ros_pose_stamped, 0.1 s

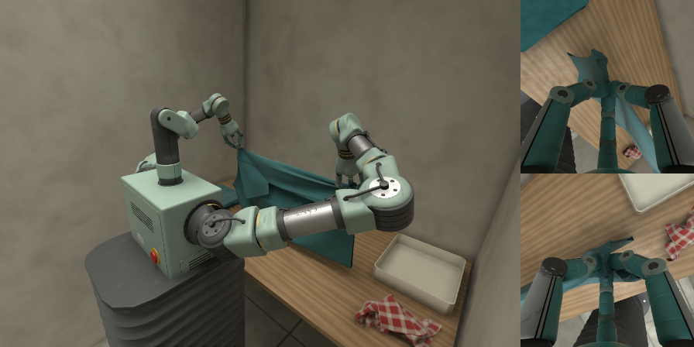R 519 -315 1192, 44 0 -90, -78 -50 -38, 3, tips 0 -12 144, 8 3 142, -8 4 143. L 521 292 1219, 45 0 -89, 89 -1 45, 0, tips 0 9 143, 5 -3 141, -5 -1 141. Base. Camera -254 -624 1531, 67 65 -36, 70 -71 2
right_pose: {position: {x: 0.5189, y: -0.3147, z: 1.1925}, orientation: {x: -0.843, y: 0.488, z: -0.196, w: 0.113}}
right_gripper: {position: 0.0034}
right_thumb: {thumb_x: 0.0000, thumb_y: -0.0115, thumb_z: 0.1437}
right_index: {index_x: 0.0080, index_y: 0.0027, index_z: 0.1425}
right_middle: {middle_x: -0.0084, middle_y: 0.0036, middle_z: 0.1425}
left_pose: {position: {x: 0.5212, y: 0.2923, z: 1.2190}, orientation: {x: 0.691, y: 0.686, z: 0.161, w: 0.163}}
left_gripper: {position: 0.0000}
left_thumb: {thumb_x: 0.0000, thumb_y: 0.0090, thumb_z: 0.1435}
left_index: {index_x: 0.0049, index_y: -0.0029, index_z: 0.1414}
left_middle: {middle_x: -0.0051, middle_y: -0.0014, middle_z: 0.1413}
base: {forward: 0.0000, left: 0.0000, turn_left: 0.000}

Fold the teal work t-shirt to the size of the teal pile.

right_pose: {position: {x: 0.5475, y: -0.3149, z: 1.1680}, orientation: {x: -0.843, y: 0.488, z: -0.196, w: 0.112}}
right_gripper: {position: 0.0151}
right_thumb: {thumb_x: 0.0000, thumb_y: 0.0078, thumb_z: 0.1315}
right_index: {index_x: -0.0169, index_y: -0.0091, index_z: 0.1233}
right_middle: {middle_x: 0.0166, middle_y: -0.0092, middle_z: 0.1232}
left_pose: {position: {x: 0.5498, y: 0.2922, z: 1.1965}, orientation: {x: 0.691, y: 0.686, z: 0.160, w: 0.161}}
left_gripper: {position: 0.0172}
left_thumb: {thumb_x: 0.0000, thumb_y: -0.0108, thumb_z: 0.1303}
left_index: {index_x: -0.0170, index_y: 0.0100, index_z: 0.1232}
left_middle: {middle_x: 0.0168, middle_y: 0.0099, middle_z: 0.1232}
